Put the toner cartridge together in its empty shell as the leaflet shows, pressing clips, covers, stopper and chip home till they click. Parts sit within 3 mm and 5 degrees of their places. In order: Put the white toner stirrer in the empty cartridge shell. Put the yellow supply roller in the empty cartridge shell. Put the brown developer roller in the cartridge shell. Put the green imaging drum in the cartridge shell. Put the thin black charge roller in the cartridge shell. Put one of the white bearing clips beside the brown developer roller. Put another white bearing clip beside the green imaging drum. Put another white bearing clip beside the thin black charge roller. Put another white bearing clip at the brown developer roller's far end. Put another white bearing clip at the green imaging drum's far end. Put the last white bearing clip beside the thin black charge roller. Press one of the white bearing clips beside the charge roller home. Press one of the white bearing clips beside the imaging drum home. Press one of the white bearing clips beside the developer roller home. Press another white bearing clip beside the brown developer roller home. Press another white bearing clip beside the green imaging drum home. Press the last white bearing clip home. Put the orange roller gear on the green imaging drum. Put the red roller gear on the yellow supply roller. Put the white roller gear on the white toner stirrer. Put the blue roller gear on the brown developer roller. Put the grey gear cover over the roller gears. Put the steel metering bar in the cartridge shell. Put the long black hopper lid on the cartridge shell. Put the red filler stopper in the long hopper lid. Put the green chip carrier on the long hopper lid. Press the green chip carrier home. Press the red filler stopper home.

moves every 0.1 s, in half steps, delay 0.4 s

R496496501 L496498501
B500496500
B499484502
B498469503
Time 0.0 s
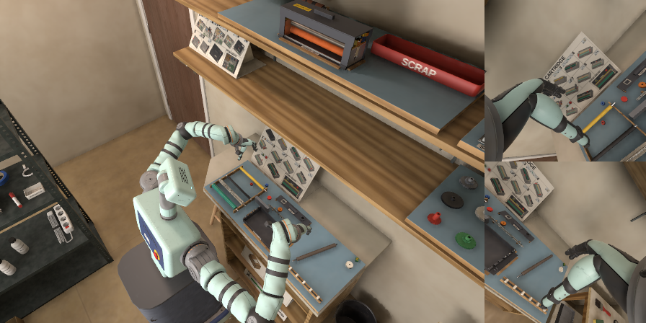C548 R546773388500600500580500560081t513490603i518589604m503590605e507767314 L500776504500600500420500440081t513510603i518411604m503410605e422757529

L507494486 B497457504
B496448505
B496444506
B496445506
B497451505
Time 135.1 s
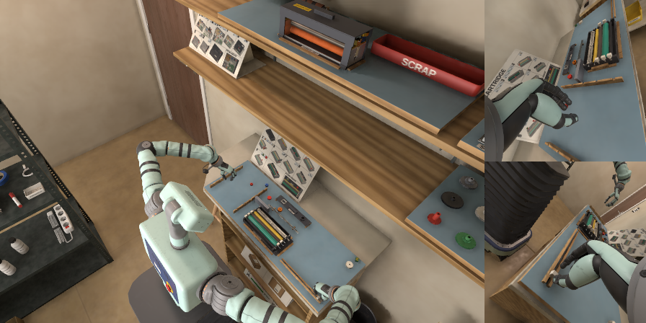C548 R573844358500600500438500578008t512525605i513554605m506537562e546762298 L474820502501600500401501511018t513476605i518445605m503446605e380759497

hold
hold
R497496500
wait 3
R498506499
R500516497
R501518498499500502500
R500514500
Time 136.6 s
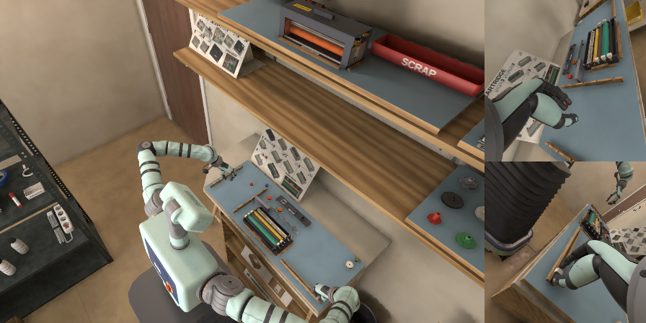C548 R573848358500600500438500578008t512525605i513554605m506537562e547764300 L474820502501600500401501511018t513476605i518445605m503446605e380759497

Rt500506500i500495500
Rt500504500i500495500
Rt500501500i500498500
Rt501503498i501496498
Rt501506497i501494497m500500497
hold
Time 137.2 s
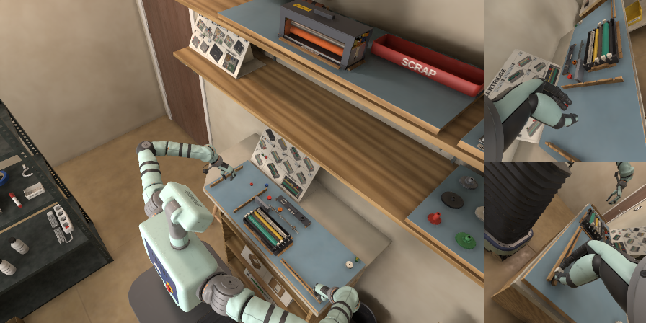C548 R573848358500600500438500578001t512530604i513550605m506537562e547764300 L474820502501600500401501511018t513476605i518445605m503446605e380759497

R498490499t501507498i501494498
R497476500i501494499m500500497
R490462510t500506499
R477452525m500500497
R462454547
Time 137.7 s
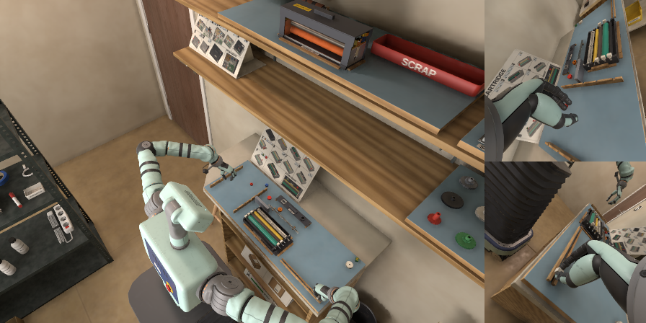C548 R573848358500600500438500578000t513531604i513549605m506537560e547764299 L474820502501600500401501511018t513476605i518445605m503446605e380759497

R449470567m500500497
R440484578
R439492579
R437496581
R437496581e522506549
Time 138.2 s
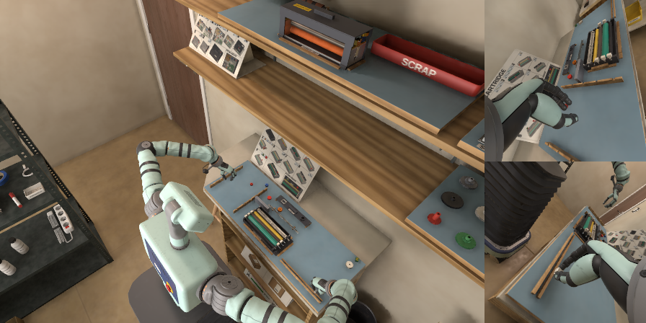C548 R569839364500600500438500578000t513531604i513549605m506537556e546760298 L474820502501600500401501511018t513476605i518445605m503446605e380759497

R437496581e523502557
R437498581e523504564
R439498579
R440498575
R445498568
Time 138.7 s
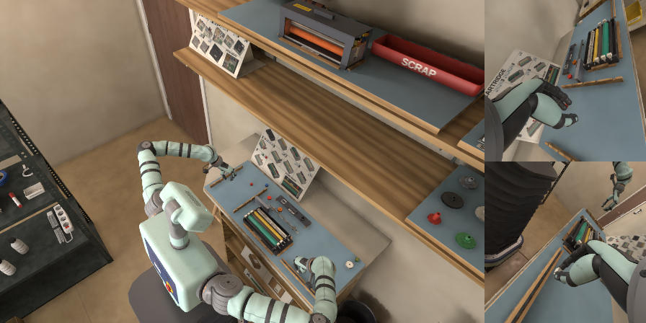C548 R553837386500600499438501578000t512531604i513549606m506537554e550761307 L474820502500600500401501511018t513476605i518445605m503446605e380759497

R451500561
R460504547501500498500
R475506531e502500542
R486506514503500500500
R495502503
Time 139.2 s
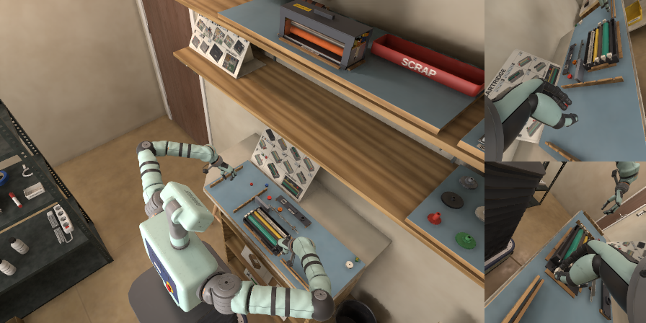C548 R537837408500600499438501578000t512531604i513549606m506537554e555762326 L474820502501600500401501511018t513476605i518445605m503446605e380759497

hold
hold
Rt502506498
hold
hold
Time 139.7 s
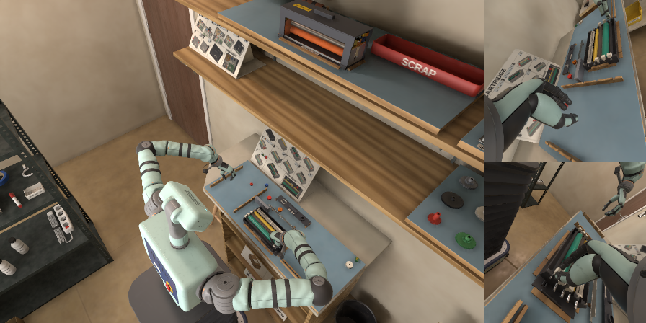C548 R530839416500600500438500578000t512531604i513549606m506537554e556762335 L474820502501600500401501511018t513476605i518445605m503446605e380759497

hold
hold
hold
R501498496
hold
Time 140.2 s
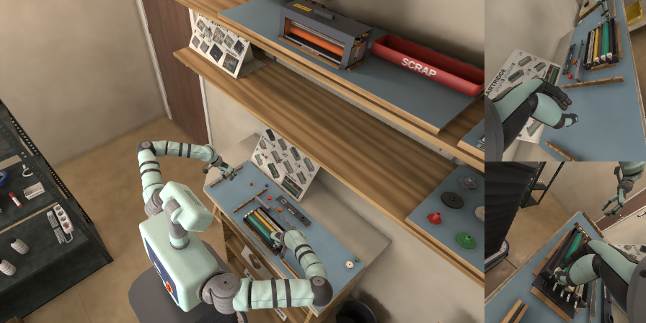C548 R531839416500600500438500578000t513531604i513549606m506537554e556762334 L474820502501600500401501511018t513476605i518445605m503446605e380759497

hold
hold
R501496498502500504500
R503498497502500507500
R503502497502502507500
R501504498503502505500
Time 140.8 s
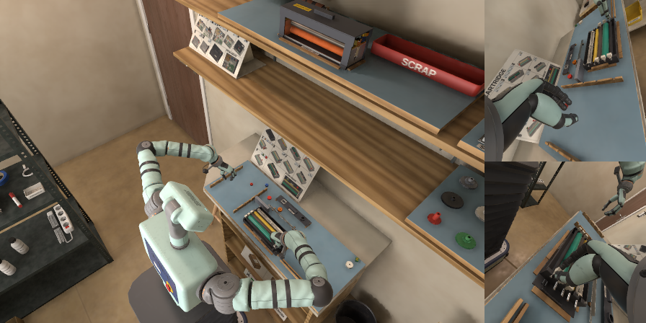C548 R531839415500600500438500578000t513531604i513549606m506537554e556762334 L474820502501600500401501511018t513476605i518445605m503446605e380759497

R500508497
R500510497
R498506499
hold
hold
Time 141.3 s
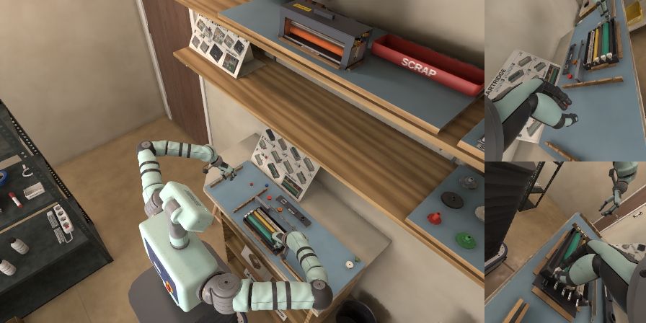C548 R531840415496600502438496579000t513531604i513549606m506537554e556765332 L474820502501600500401501511018t513476605i518445605m503446605e380759497

hold
hold
Lt503498500i500496501m500499500
Lt523488497i501481501m500489503
Rt500506498 Lt539472487i503455493m500461502
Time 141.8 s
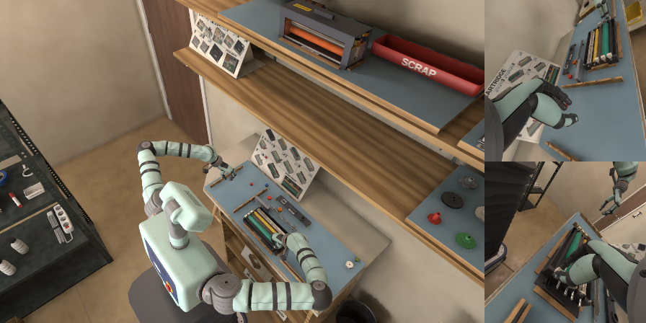C548 R531841415495600502438495579000t514531604i513549606m506537554e556767333 L474820502501600500401501511018t513476605i518445605m503446605e380759497

Lt539458474i504446482m500445494
Lt519452464i503457479m501441480
Lt497459467m501463481
Lt493477480i501491492
Lt496492493i499500500m500497497
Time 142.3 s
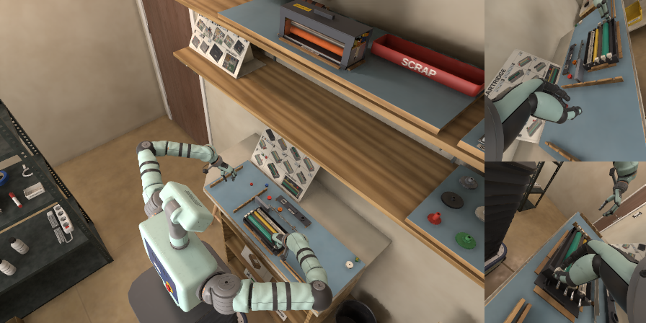C548 R531841415495600502438495579000t514531604i513549606m506537554e556767333 L474820502501600500401501511025t534467603i519426606m503433609e380759497

Lt499506505i495515513m500519511
Lt493518511i492543522m499558513
Lt483529510i493567518m501581486
Lt473537501i497561507m502566463
Lt475532495i500538498m503533464
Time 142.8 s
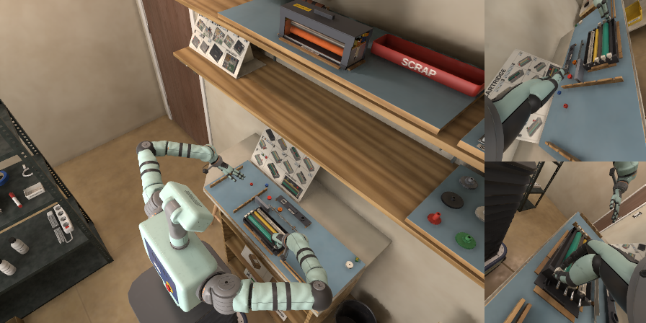C548 R531841415495600502438495579000t513531604i513549606m506537554e556767333 L474820502501600500401501511024t552416564i522383585m504375590e380759497

Lt483519494
Lt491510496i501505499m500502494
Lt496503497i500501500m500501495
Rt500503499i501497499 L502498491501496498500t498501499m500500496
Rt501500500i500499500 L508502481501492496500t499501499i500501500
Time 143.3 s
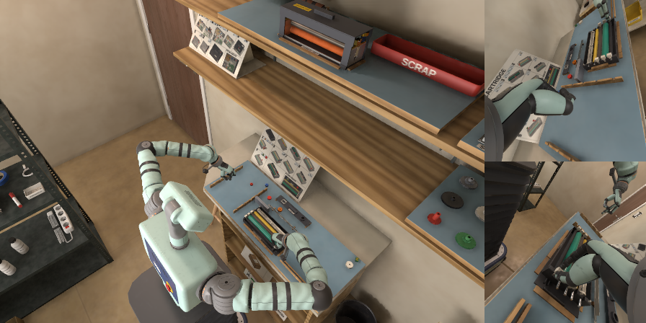C548 R531841415495600502438495579000t513531604i513549606m506537554e556767333 L474820502501600500401501511000t528452572i514455606m505462571e380759497

Rt500499500i500501500 L515510466501488493500t499501499
Rt500498500i499502500 L520516449499482489500
R500496497t500498500i500503500 L527520435499476486500t499500499
R500490497t500497500i500503500 L533524424498472483500
R498476499t500497500i500503500m500500501 L535524418499470482500
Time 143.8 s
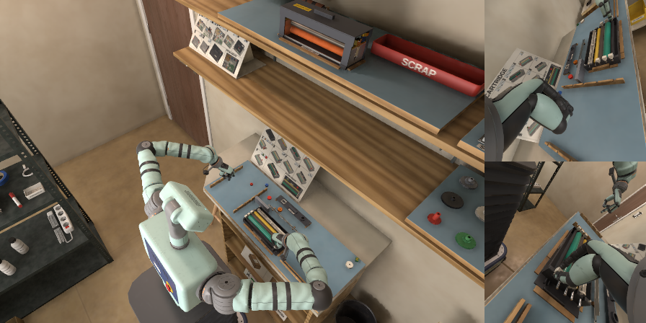C548 R531841415495600502438495579000t513531604i514549606m506537554e556767333 L474821501502600500400502508000t519463569i514459605m505464563e380759497

R498458499t500497500m500499504 L535524418499468482500
R504436495500502500500m500500504 L537524419499468479500
R515418491498508499500e493450477 L537524419499468479500
R532418482498516499500m500500502e490446468 L533524424499470482500
R553434473498526499500 L531524433500472484500
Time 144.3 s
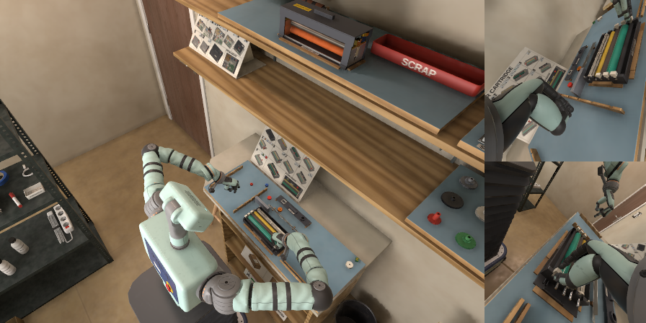C548 R531839415495600502438495579005t513527604i513553606m506537554e556765332 L483828483514599501402514486000t518463568i515460605m505464563e385767500

R566458466498532499500m500500502 L523524446500478487500
R572478465498536499500 L515520463499486492500e534558476
R572492465497536497500m499500502 L508512481501494496500
R570496467498536496500 L502504494501498498500
R566500469498534496500m500500502
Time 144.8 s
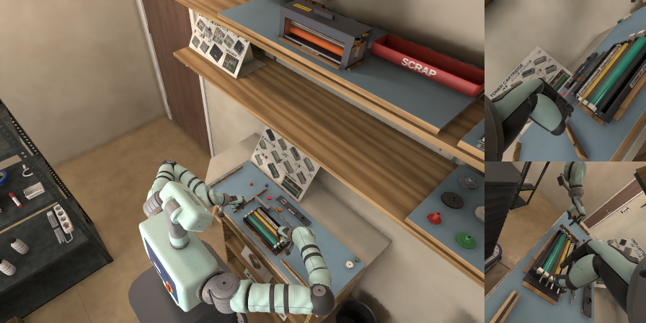C548 R539821412497600502449497586007t513526604i513554606m506536559e554753324 L493835463530595506414530459000t518463568i515460605m505464563e401796498

R559502471497530497500
R547504476497524497500m500500501
R531506484500516497500
R515504491500510497500
hold
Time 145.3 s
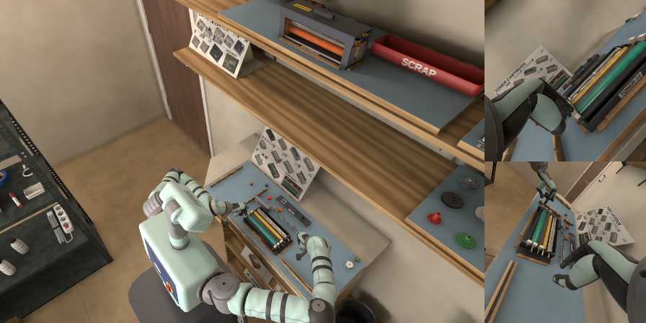C548 R559819403499600501480499598007t513526604i513554606m505536561e550751313 L496838458534594508418534453000t518463568i515460605m505464563e406805495

hold
R497498500
hold
hold
hold
